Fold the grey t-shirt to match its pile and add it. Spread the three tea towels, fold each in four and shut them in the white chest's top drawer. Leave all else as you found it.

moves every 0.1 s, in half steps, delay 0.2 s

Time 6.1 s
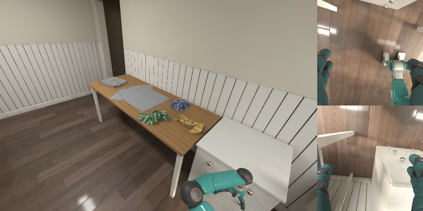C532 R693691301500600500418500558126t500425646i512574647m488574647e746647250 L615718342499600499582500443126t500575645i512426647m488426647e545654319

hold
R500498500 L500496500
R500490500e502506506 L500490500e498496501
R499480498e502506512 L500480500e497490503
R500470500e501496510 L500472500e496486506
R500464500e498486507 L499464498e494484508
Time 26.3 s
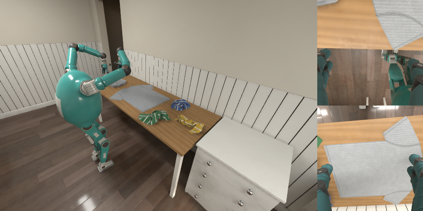C532 R401626614500600500430500571126t500425646i512574647m488574647e427598551 L332653668499600500570500429126t500575645i512426647m488426647e269569639

B502531500
B501529500
B501528500
B501527500
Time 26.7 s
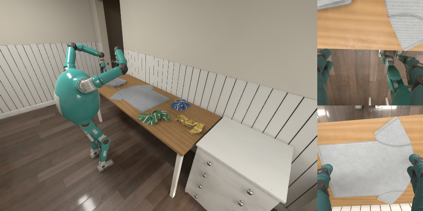C532 R392626624500600500430500571126t500425646i512574647m488574647e418598561 L323653678499600500570500429126t500575645i512426647m488426647e260569649

B501526500
B501524500
B501523500
B501522500
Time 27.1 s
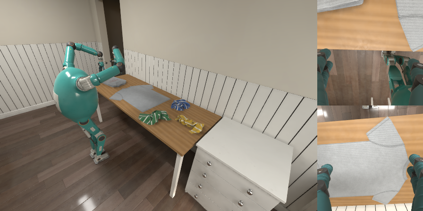C532 R384626632500600500430500571126t500425646i512574647m488574647e410598570 L315653687499600500570500429126t500575645i512426647m488426647e252569657

B501521500
B501520500
B500519500
B500517500
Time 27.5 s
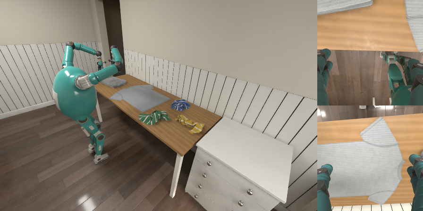C532 R378626639500600500430500571126t500425646i512574647m488574647e404598577 L309653694499600500570501429126t500575645i512426647m488426647e246569664

B501515500
B501514500
B501513500
B500512500
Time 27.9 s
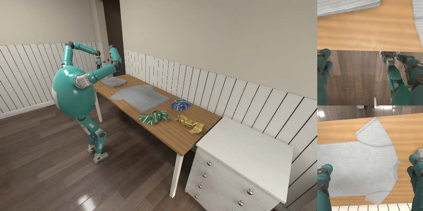C532 R374626644500600500430500571126t500425646i512574647m488574647e400598581 L304653698499600500570500429126t500575645i512426647m488426647e242569668

B500510500
B500508499
B501507500
B501506500
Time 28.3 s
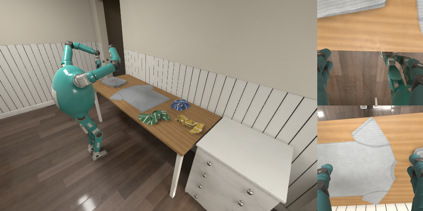C532 R370626648500600500430500571126t500425646i512574647m488574647e396598585 L301653703499600500570500429126t500575645i512426647m488426647e238569672

B500504500
B500503500
hold
hold
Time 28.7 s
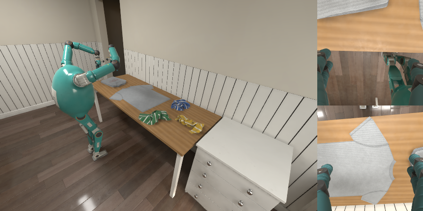C532 R369626650500600500430500572126t500425646i512574647m488574647e395598586 L300653705499600500570500429126t500575645i512426647m488426647e237569674

hold
E494499
E474498
E442496
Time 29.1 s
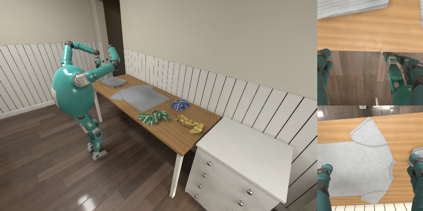C532 R369626650500600500430500572126t500425646i512574647m488574647e395598587 L300653705499600500570501429126t500575645i512426647m488426647e237569674

E409494
E384493
E375492
E383492
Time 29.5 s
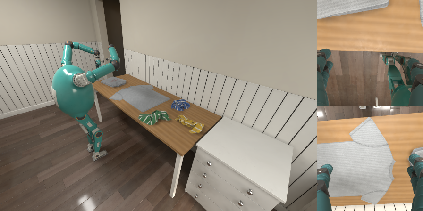C532 R369626650500600500430500572126t500425646i512574647m488574647e395598587 L299653705499600500570501429126t500575645i512426647m488426647e237569674

E407494
E442496
hold
hold
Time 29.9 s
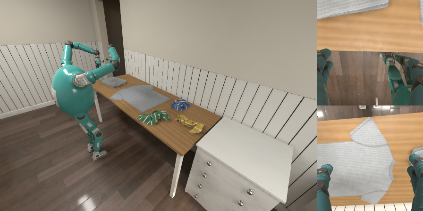C532 R369626650500600500430500572126t500425646i512574647m488574647e395598587 L299653705499600500570501429126t500575645i512426647m488426647e237569674

hold
hold
hold
hold
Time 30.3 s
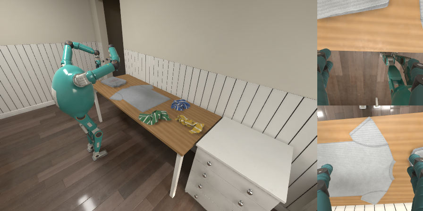C532 R369626650500600500430500572126t500425646i512574647m488574647e395598587 L299653705499600500570501429126t500575645i512426647m488426647e237569674

E503501
E519503
E548508
E581513
E604517
E610518
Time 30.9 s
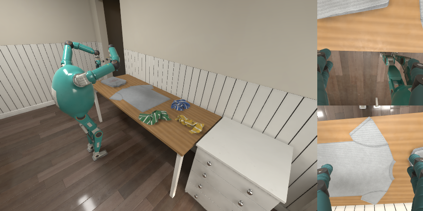C532 R369626650500600500430500572126t500425646i512574647m488574647e395598587 L299653705499600500570501429126t500575645i512426647m488426647e237569674

E595516
E564511
hold
hold
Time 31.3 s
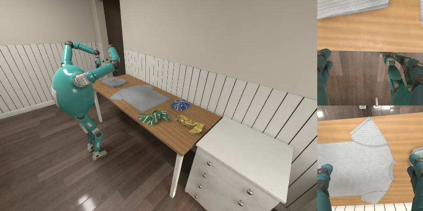C532 R369626650500600500430500572126t500425646i512574647m488574647e395598587 L299653705499600500570501429126t500575645i512426647m488426647e237569674

hold
hold
hold
hold
hold
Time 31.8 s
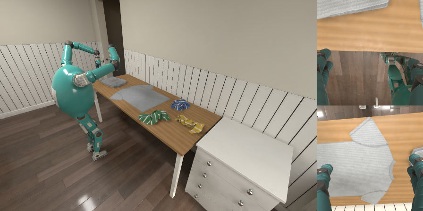C532 R369626650500600500430500572126t500425646i512574647m488574647e395598587 L299653705499600500570501429126t500575645i512426647m488426647e237569674

B499498500
B498495500
B497491501
B495486501
B493481501
B492477502
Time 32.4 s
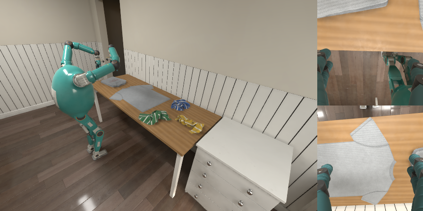C532 R369626648500600500430500571126t500425646i512574647m488574647e397598583 L300653702499600500570500429126t500575645i512426647m488426647e238569670

B491474502
B489471502
B488468502
B488466502
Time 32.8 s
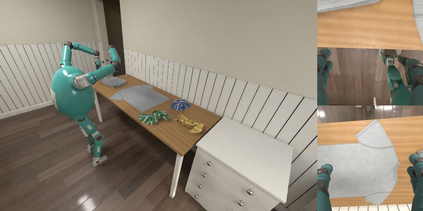C532 R373626640500600500430500571126t500425646i512574647m488574647e400598576 L304653694499600500571500429126t500575645i512426647m488426647e241569663

B487465502
B486463503
B486462503
B487462503
